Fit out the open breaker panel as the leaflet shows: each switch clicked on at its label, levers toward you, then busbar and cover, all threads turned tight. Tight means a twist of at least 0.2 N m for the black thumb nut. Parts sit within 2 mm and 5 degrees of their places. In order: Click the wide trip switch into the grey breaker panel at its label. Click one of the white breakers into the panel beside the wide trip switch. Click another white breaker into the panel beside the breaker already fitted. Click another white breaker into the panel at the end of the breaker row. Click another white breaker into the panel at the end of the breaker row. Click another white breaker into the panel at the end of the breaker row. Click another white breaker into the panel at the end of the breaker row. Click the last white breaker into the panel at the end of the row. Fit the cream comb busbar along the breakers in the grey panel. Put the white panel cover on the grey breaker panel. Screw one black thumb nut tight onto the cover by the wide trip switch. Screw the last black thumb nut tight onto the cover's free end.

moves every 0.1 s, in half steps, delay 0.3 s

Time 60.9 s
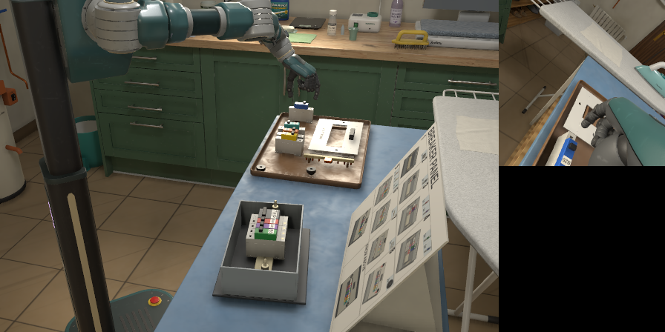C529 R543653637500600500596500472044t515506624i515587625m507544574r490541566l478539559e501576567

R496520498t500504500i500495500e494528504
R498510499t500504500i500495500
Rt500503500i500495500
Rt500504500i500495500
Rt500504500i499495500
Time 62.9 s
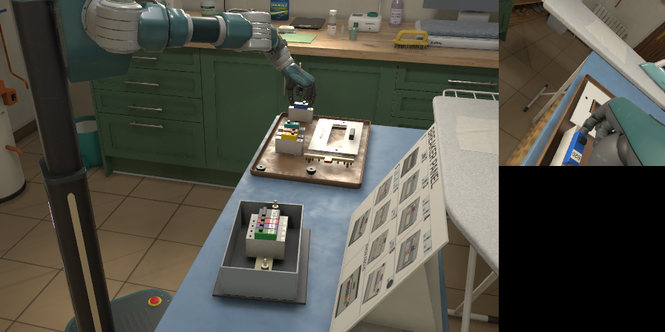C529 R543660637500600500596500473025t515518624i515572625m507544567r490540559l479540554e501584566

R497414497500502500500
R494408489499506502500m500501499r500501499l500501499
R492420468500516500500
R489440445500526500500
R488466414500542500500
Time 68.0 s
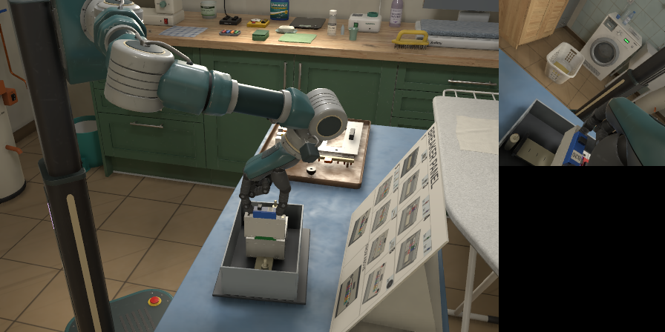C529 R507641452501600498401501515026t514518625i515572625m507545563r490543556l478542551e456568440

R498542505t502518496
R498536505
R497530503
R497524503
R497522501
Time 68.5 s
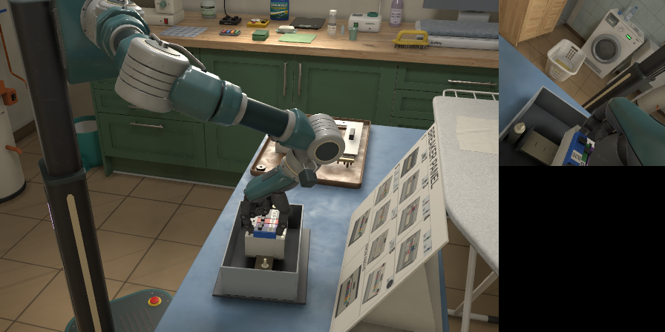C529 R507654453501600498401501516026t514518624i515572625m507545563r490543556l478542551e461568442

R497518501
R499522502
hold
hold
R500518500t502514498i502488497
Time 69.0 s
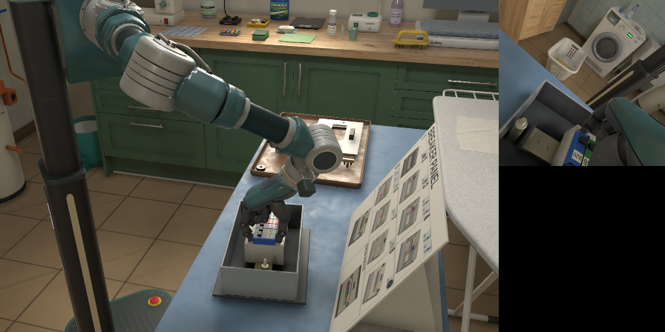C529 R506658453501600498401502516026t514517624i515571625m507545563r490543556l478542551e464569443

R500516500t501505500i501496500
R499510502t500499500i500501500
R499500502t500499500
R498482504t500498500i500502501
R499462508t500498500i500503501
R499446526501502498500t500495500i500507500m500500502r500499501l500499501
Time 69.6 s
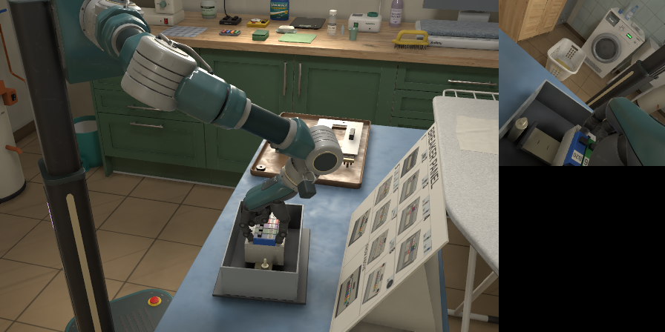C529 R506658453500600498401501516028t514516624i515571624m507545563r490543556l478542551e464569443

R501446546t500490500i500513500m500499506r500498504l500500503
R509460574500502500500t501492500i501512500r500499504l501498505
R514476596500504500500t501495500m500500506r500499507l501499503
R519490615i500503500m499500506l501498505
R519496624502504501500r500499505
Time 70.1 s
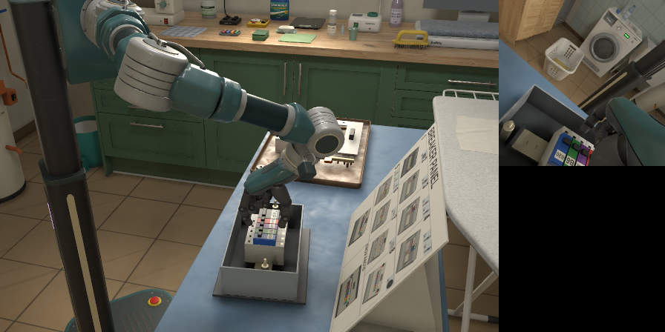C529 R507649458501600499401502516037t514510624i514580625m507544565r490542557l478541552e461568442

R518500628502504501500m500500503r500500502
R519500626500506500500r500500502l500500502
R519498626m500500501e571508547
R519498626502504501500
R519498626502504501500e573500558
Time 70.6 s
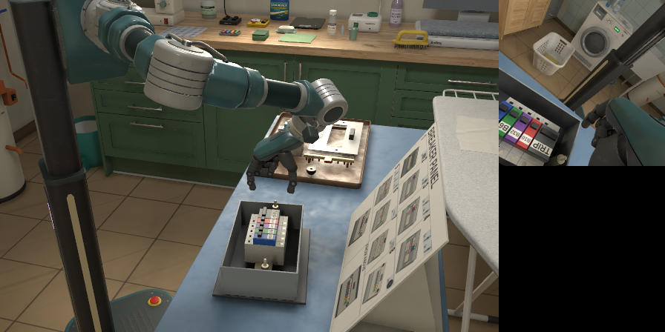C529 R512646486501600499402501520046t515505624i515588625m506544573r490540565l479539558e472570448

R517500625502506501500
R519496624
R517500625503504499500
R517500625503504499500
R517500625503506499500
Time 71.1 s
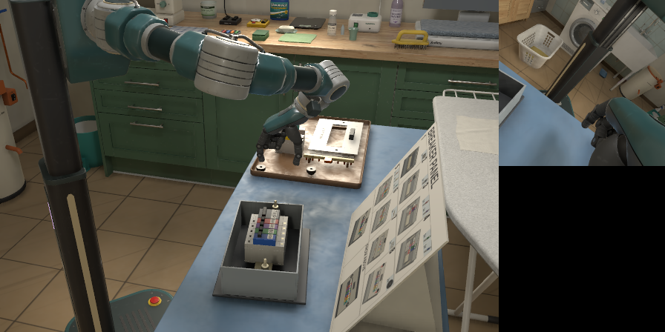C529 R518646518500600498403501523046t515505624i515588625m506544574r490540566l478539560e491572462

R517498625
R519498626500504500500
R519498626500504500500e542506608
R518500624503504499500
R516504612503504499500
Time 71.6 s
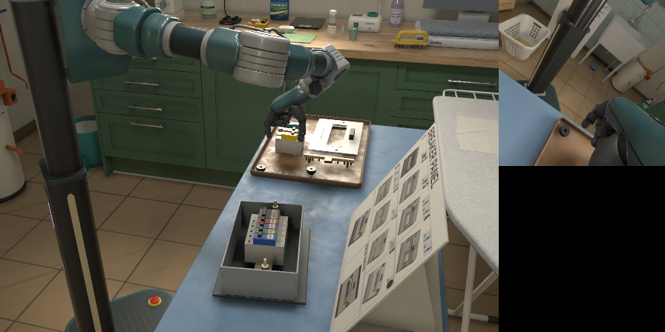C529 R523646550500600499404500527046t515505624i515588625m506544574r490540566l478539560e506575484

R514512598503504499500
R510518572
R505522548501502498500
R499522522
R497518507
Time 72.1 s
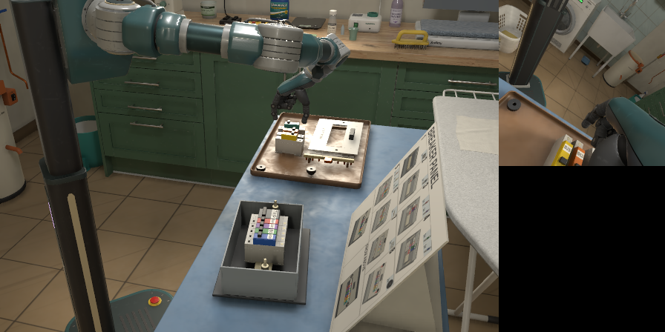C529 R529648580499600500405499531046t515505624i515588625m506544574r490540566l478539560e514577510

hold
R497502501
R497500501
hold
hold
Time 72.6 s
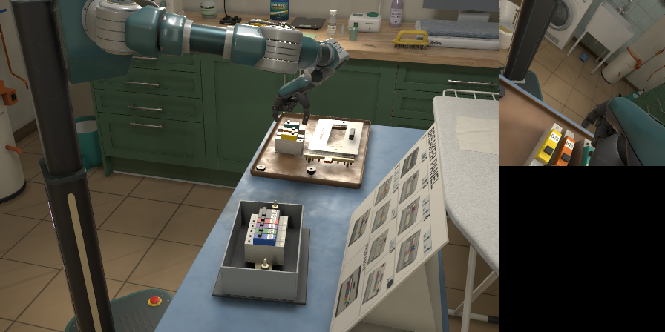C529 R530652587500600500405500531046t515505624i515588625m506544574r490540566l478539560e514580517

hold
R496498498
R495498498
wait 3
R497506501t500506500i500495500
R498516499
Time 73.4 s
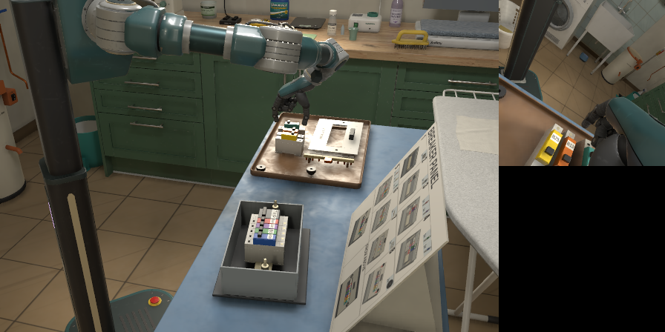C529 R529652586500600500405500531046t515505624i515588625m506544574r490540566l478539560e514580516

R498526499500498500500t500506500i500495500
R498532499t500505500i500495500
R497530501i500495500
R498522499t500504500i500495500
R496510498t500503500i500495500
Rt500504500i500495500
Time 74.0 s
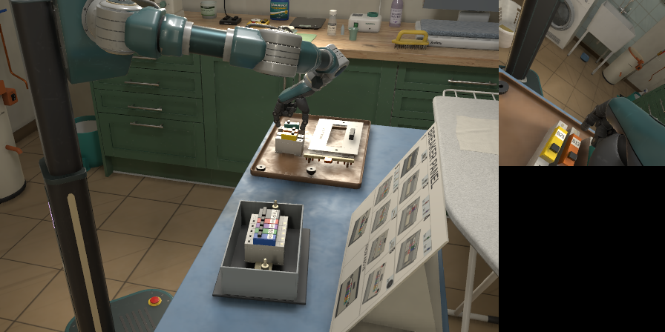C529 R529657586500600500405500531037t515511624i515582625m506544574r490540566l478539560e514583518

Ri500495500
Rt500504500i500495500
Rt500500501i500499500
Rt501506500i501493499m500500499r500500499l501500499
Rt501513498i502487497m500500497r500500497l501500497
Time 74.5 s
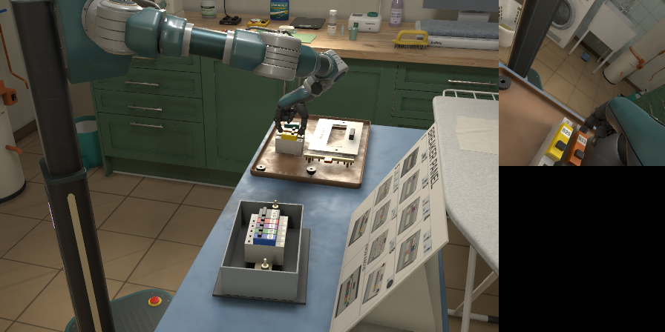C529 R530660586500600500405500531028t515516624i515575625m506544574r490540566l478539560e514584518

R497500501t501518496i502483496
Rt501517497m500500497r500500497
Rt501518496i501483496m500500497r500500497l501501497
Rm500500497
Rm500500497r500500497
R497496501t501517497m500500497r500501497l500500498
R497488501
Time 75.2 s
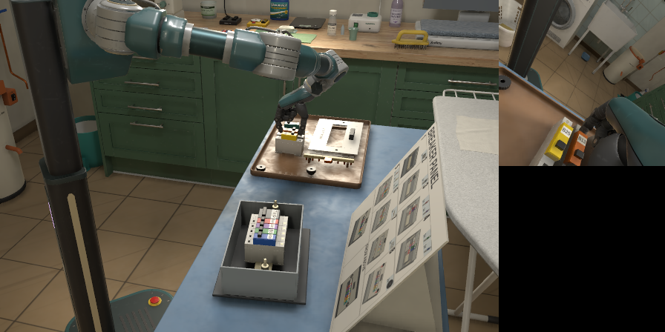C529 R530660586500600500405500531025t515518624i515573625m506544571r490540563l479539557e514584518

R496474500m500500497r500501497l500500498
R496452500
R498432499
R498414499500498500500m500501498r500501498l500501499
R497408492500494500500
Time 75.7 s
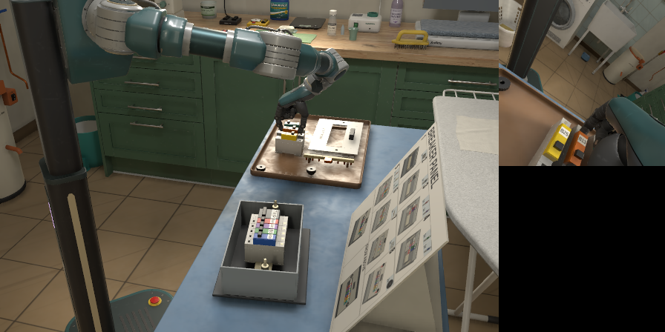C529 R530658586500600500405500530025t515518624i514573625m506544566r490541559l479540553e514583518

R497418472500480500500
R497436448498464499500
R497458418498442499500
R498476396500424500500e496476465
R500488382499414502500
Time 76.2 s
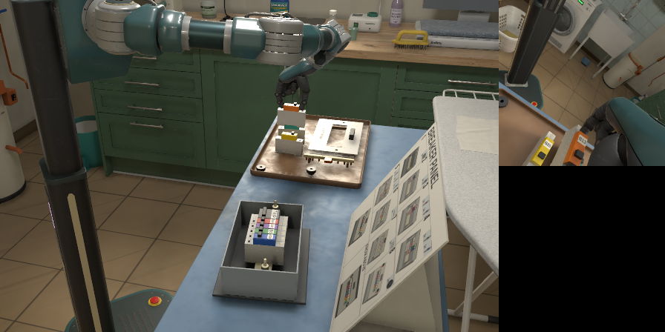C529 R530638584500600501403500525026t515518624i514573625m506545563r490542556l478541551e515574513

R500492376497410501500e490470454
R500498376498406499500e486450448
R500498376498406499500e481450439
R498498375498406499500e472452429
R498498375497406501500e464470414
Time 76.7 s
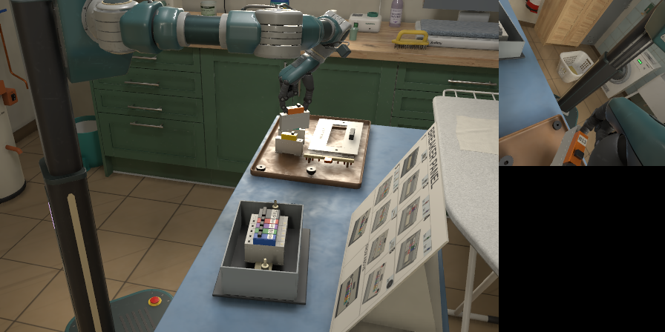C529 R530632557500600501408500462026t515518624i514573625m506545563r490542556l478541551e513567502

R495502373497406501500e451490398
R493502372498406499500
R488502373498406499500
R481502374498408499500
R476504380498412499500t500518497i503483497r500501500l500501499
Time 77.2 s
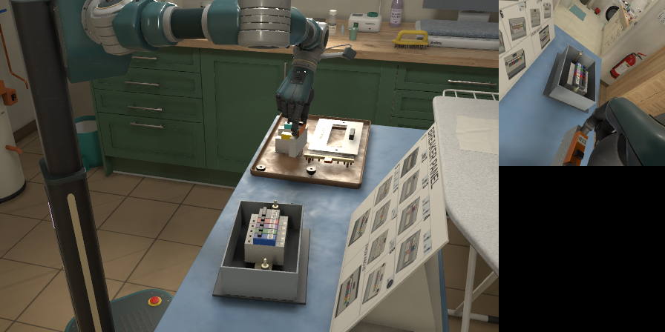C529 R530632526500600501466501406026t515518624i514573625m506545563r490542556l478541551e505558482

R474506386500416500500
R469506386501418498500e300572394
R463502381501420498500e276550419
R455498375497422497500e267528449
R450498380499424497500e277514480
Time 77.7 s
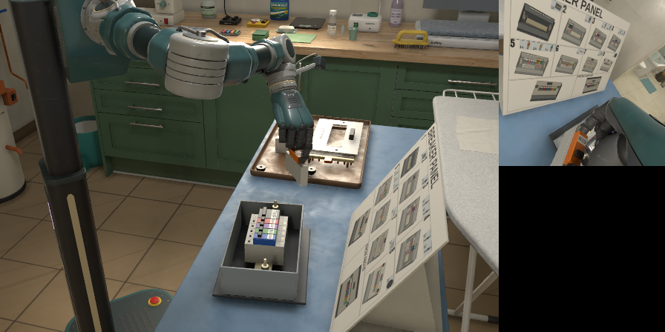C529 R526633494499600501542502409026t514519624i515573625m506545563r490543556l478542551e473570448

R446502384499428497500e303498505
R446502389500434496500e341474519
R454506406500446496500
R464508427500460496500
R477512457499476497500e477440507
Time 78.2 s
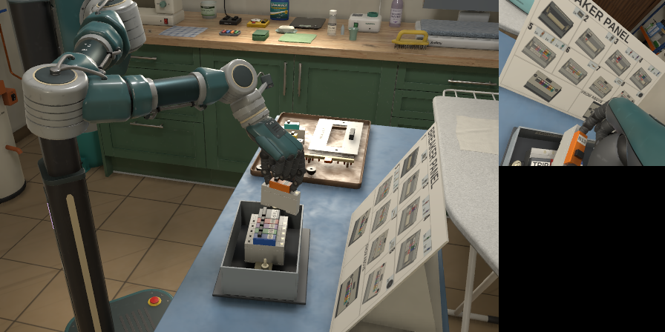C529 R516634467498600501586502449025t514519624i515573626m506545563r490543556l478542550e419577437

R489512480498488499500e500444500
R498508495
Rt503517497i502482496
hold
R498498504
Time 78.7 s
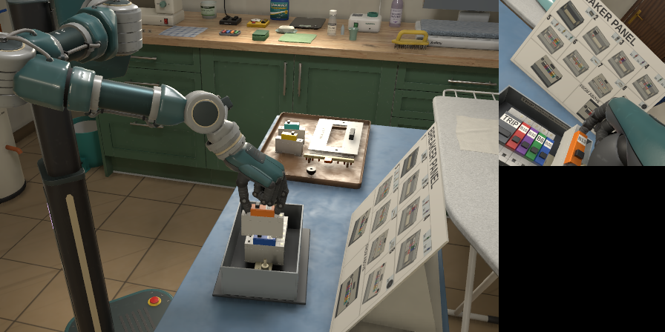C529 R506636447500600500599500485025t514519624i515573626m506545563r490543556l478542550e404564441

hold
R500504504501502498500
R501512507503504499500e510496498
R501526507e519490495
R501540507500502500500e529488493
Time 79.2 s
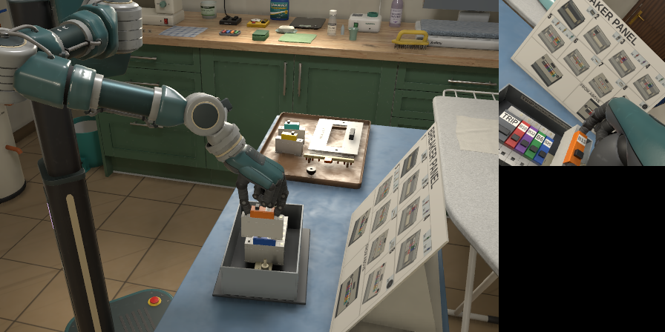C529 R506637447500600500599500485026t515518624i515573626m506545563r490543556l478542550e404563441

R501548507e532492492
R501552507
R501550507
R501544507
R499538506
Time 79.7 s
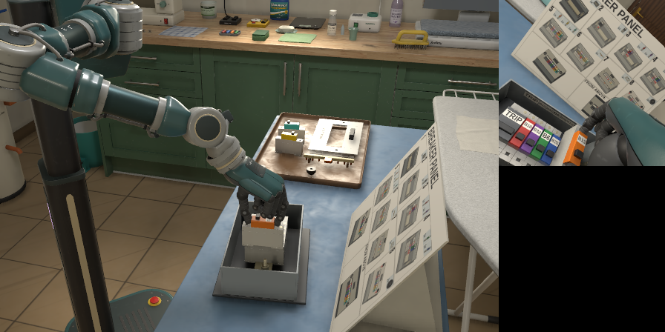C529 R507644448501600501599500483026t515518624i515573626m506545563r490543556l478542550e408562439

R500534504
R500528504
R500524504
R498522504
R498524504
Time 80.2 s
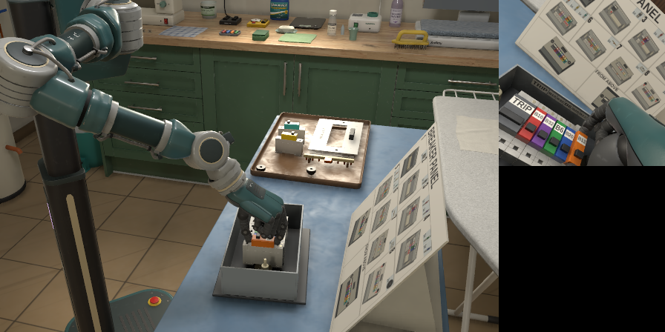C529 R507656449501600501599500483026t515518624i515573626m506545563r490543556l478542550e411568438

R499526502
hold
hold
R497522503t502515498i502486497
R497518503t501507499i501494499
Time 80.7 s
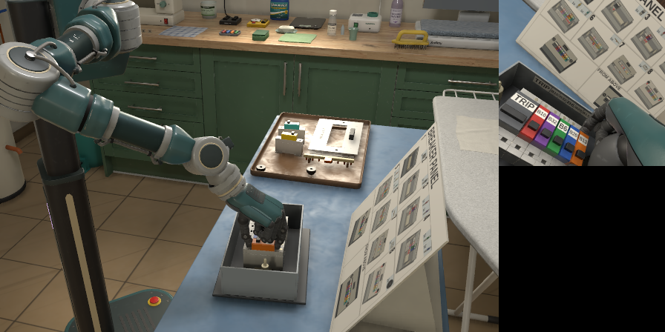C529 R507658449502600501599498483026t514518624i515572625m506545563r490543556l478542550e412570438

R497512503t500499500i500501500
R497500503500500500500e490504502
R497480507500502500500t500499500i500503500e486496502
R498458514501506498500t500498500i500502500e483492504
R503444534500520500500t500496500i500505500m500500501
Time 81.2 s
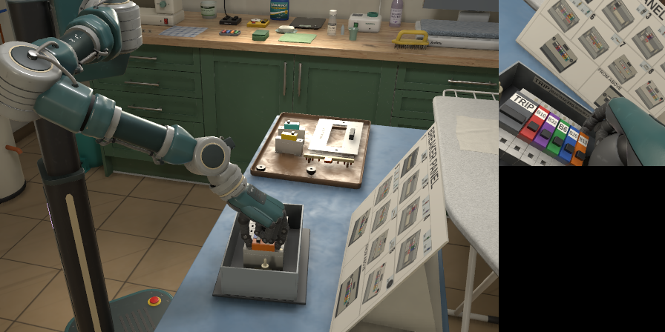C529 R507658449501600501599499483028t513516624i514572625m506545563r490543556l478542550e412570438

R505448557500538500500t501490500i500511500m500499505r500498504l500499501
R514466587499558502500t501490500i500512500m500500506r500499504l501498505
R519484607499576502500t502494500m500500506r500498507l501497505e594580491
R523492617499582502500i501504500m500500506l501498506e654566493
R521496616499584502500m500499505r500499505e700528503
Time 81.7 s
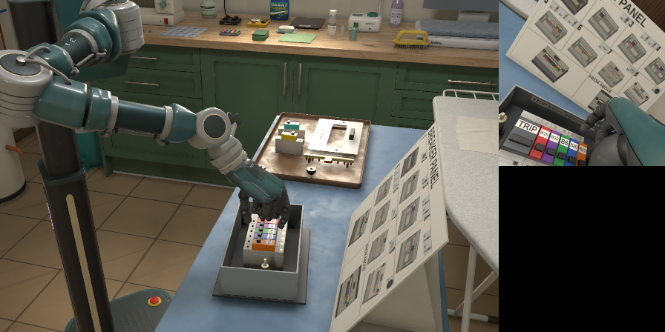C529 R508648457502600502593499465039t514510624i514582625m506544566r490542558l478541551e408573439

R518498608498578504500r500500502l500500503e720486521
R515498594497568503500m500500502r500500502
R513498580497560503500l500500502
R512498577497560503500
R512498591498570504500e667414611
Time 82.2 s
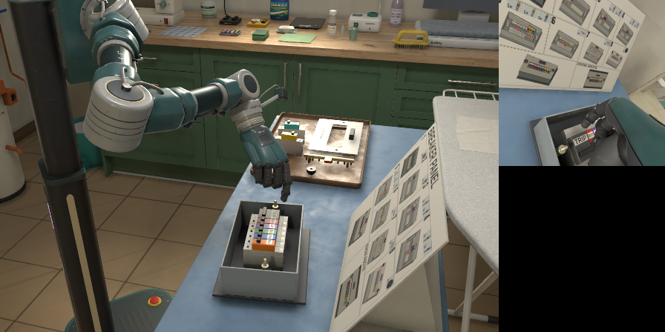C529 R513646484502600501549500413045t515506624i515588625m506543573r490540565l479539558e446584439

R514500607501578503500e637462620
R512506626503588503500e615498625
R515502634503594503500e596498625
R516500638503598503500
R517500639504600502500
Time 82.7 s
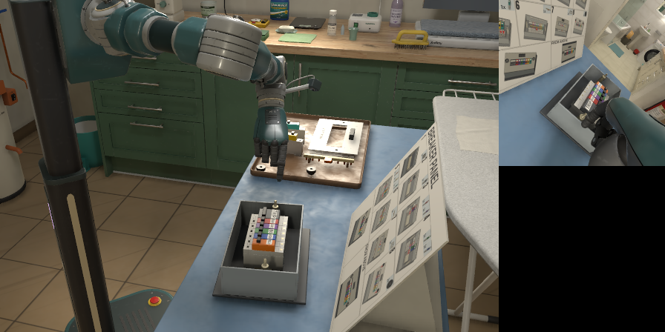C529 R517646507502600498491498400045t515506624i515588625m506544574r490540566l479539560e491564462

R517500639502600501500
R517500639504600500500
R517500639504598500500
R518502637504598500500e518518567
R517506630503594499500
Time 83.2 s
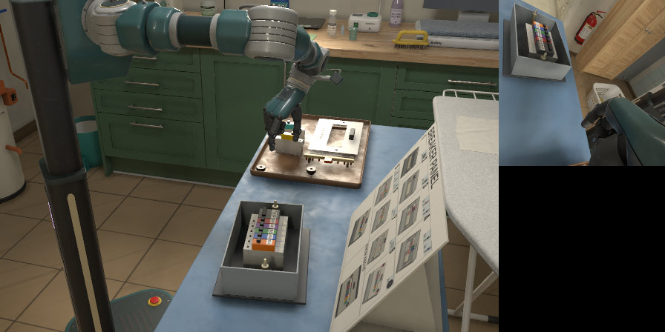C529 R522646541500600498419498442045t515506624i515588625m506544574r490540566l479539560e510566491

R517510619503586499500
R513518593503568499500
R509524565503550499500
R503526538503530497500
R501522518
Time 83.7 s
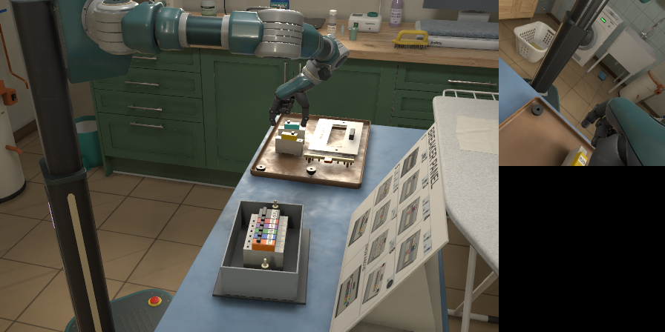C529 R527647573499600499401499517045t515506624i515588625m506544574r490540566l479539560e514570508

R500514504
hold
R497500501
hold
Rt500502500i500497500
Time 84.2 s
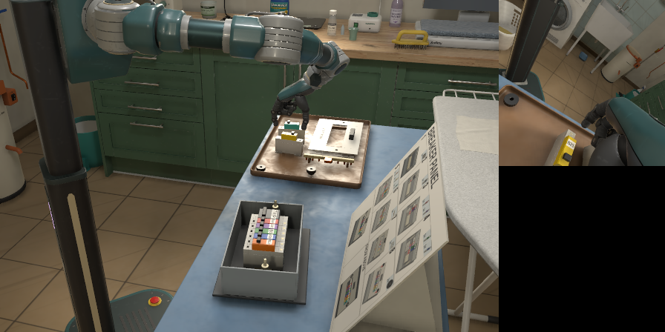C529 R529652579500600500406500534045t515506624i515588625m506544574r490540566l479539560e514574511

R497504501t500506500i500493500
R496512500
R496522500t500505500i500494500
R496530500500498500500t500504500i500495500
R496530500t500504500i500495500
R496524500t500504500i500495500
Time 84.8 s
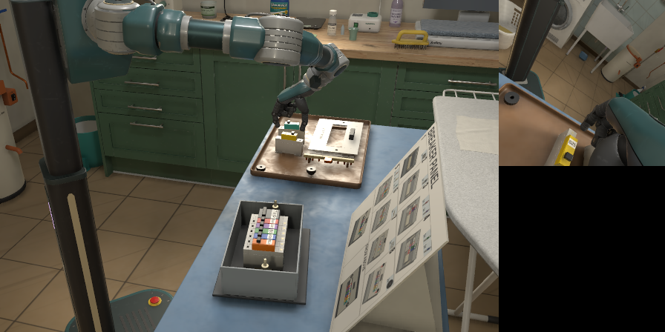C529 R528654579500600500406500534038t515510624i515582625m506544574r490540566l479539560e514574511

R497514501t500504500i500496500
Rt500504500i500496500
Rt500504500i500496500
Rt500501500i500499500
Rt500507499i500493499m500500498r500500499l500501499
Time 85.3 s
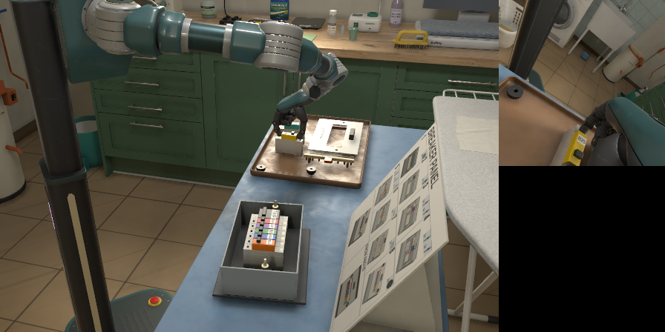C529 R528660579500600500406500533029t515516624i515575625m506544574r490540566l479539560e514578513

Rt501514498i501487498m500500497r500500497l501500497
Rt501517497i502484496m500500497
Rt501518497i502483496m500500497r500500497l501501497
Rt501518497m500500497r500500497l501500497
Rm500500497
Rm500500497r500500497l500500498
hold
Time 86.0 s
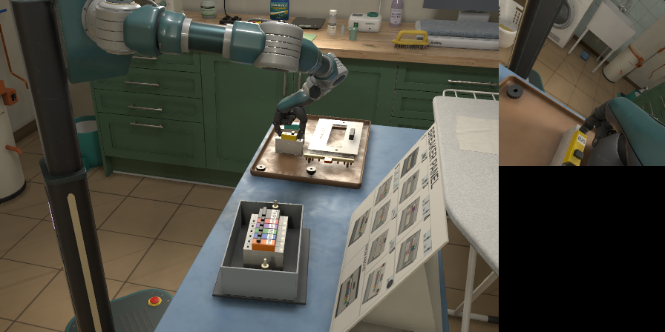C529 R528660579500600500406500533025t515518624i516572625m506544570r490540562l479540556e514578513

Rm500500497r499500497l500500498
R497492501
R497480501m500500497r500501498l500501498
R496458500
R496438500
R496420498m500501499r499501499l500501499
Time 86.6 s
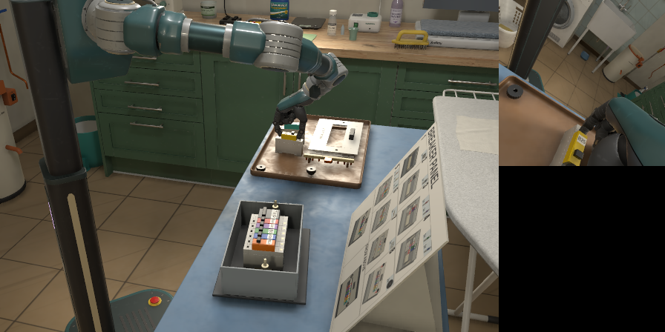C529 R528660579500600500406500533025t515518624i515572625m506544566r490540558l479539553e514578513

R498410495500496500500e500454485
R496414479500484500500e499456487
R493430457500470500500r500502499
R493454427500450500500
R493474401500432500500
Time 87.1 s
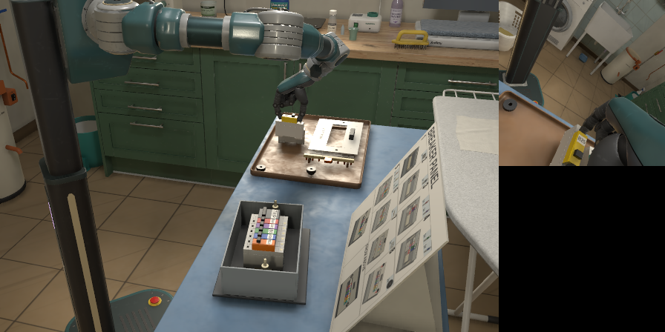C529 R528644579500600500405500532026t515518624i515572625m506545563r490542557l478541551e514570509

R496486385499420502500
R502494376497414501500
R506498373498412499500e482486446
R508498372498410499500e478488440
R511498371497410501500e473490433
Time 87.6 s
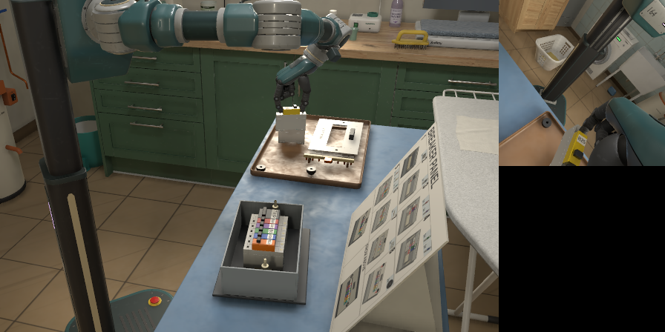C529 R527633559500600501401500486026t515518624i515572625m506545563r490543556l478541551e512563500

R513498370497412501500e464494423
R511500371498412499500e452498411
R507500370498410499500e437506400
R503500370498410499500e417516387
R500500371498410499500
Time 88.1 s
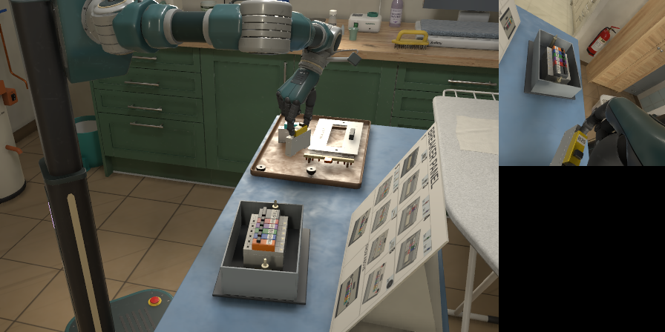C529 R530632526499600501439500421026t515518624i515572625m506545563r490543556l478541551e505560482

R492502374499410497500
R485502375499408497500
R476502376501408498500
R466500378499410497500
R454500381499412497500
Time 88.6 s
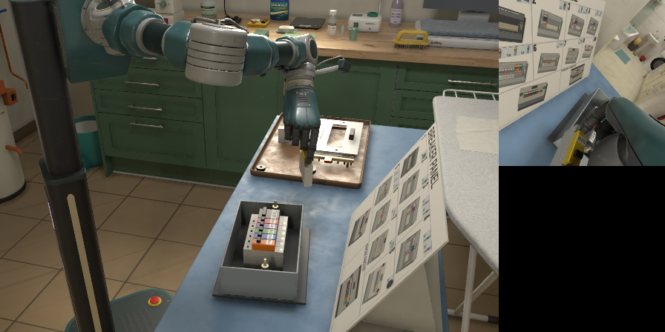C529 R531633494499600501513501401026t515518624i515572625m506545563r490543556l478541551e482566454

R442500385497414497500
R432500391499420497500
R426502400499424497500e333482518
R433504418500436496500e377456520
R447510437500452496500e424432514
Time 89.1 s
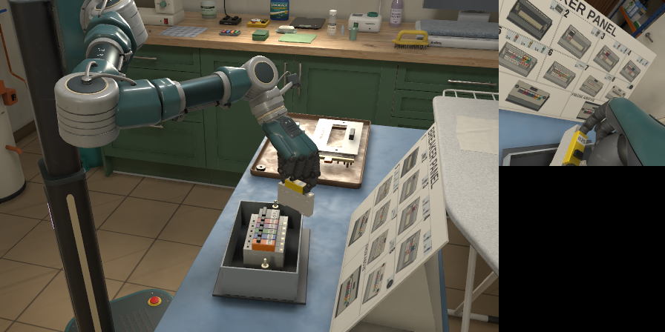C529 R522634463498600501579502438026t515518624i515572625m506545563r490543556l478541551e430581437

R467512461499470497500
R485510480498486499500
R495508496498494499500
hold
R498500504500500500500
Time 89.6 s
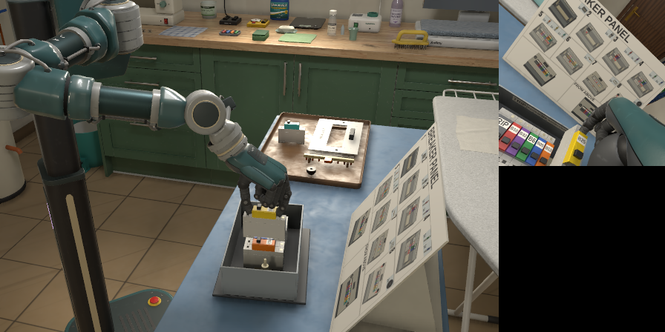C529 R507636444500600500599500483026t515518624i515572625m506545563r490543556l478541551e402570441

hold
hold
R502506505502500501500e518464495
R502514505e525462493
R502530505501500503500e532472492
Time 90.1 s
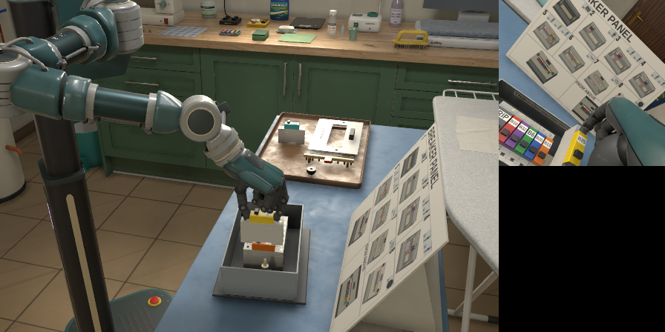C529 R506637443500600500599500486026t515518624i515572625m506545563r490543556l478541551e401570441

R502544505501500503500e530484491
R502550505e537482490
R501552507e534490491
R499548506e532492492
R499544506e525504493
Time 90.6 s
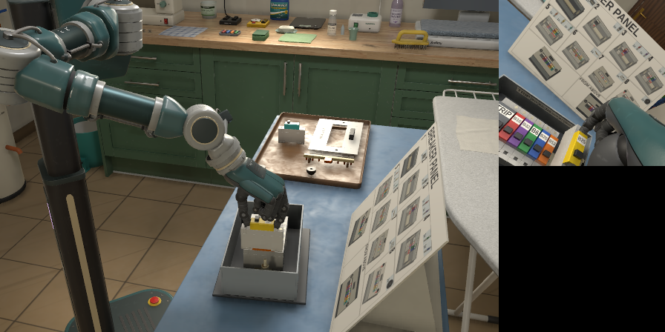C529 R506642443499600501599501486026t515518624i515572625m506545563r490543556l478541551e406563440

R499536506
R499530506
R500526504
R500526504
R500522504
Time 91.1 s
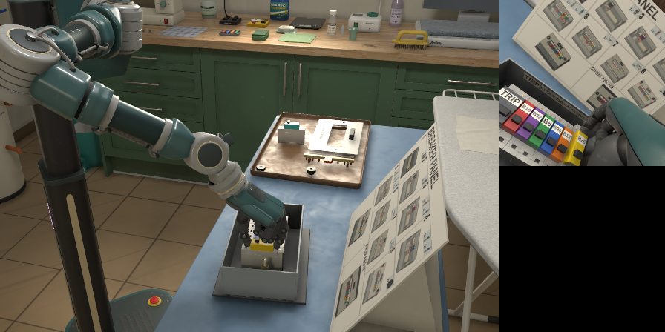C529 R506655444499600501599502486026t515518624i515572625m506545563r490543556l478541551e412563438

R499526502
R499524502
hold
R497524501
hold
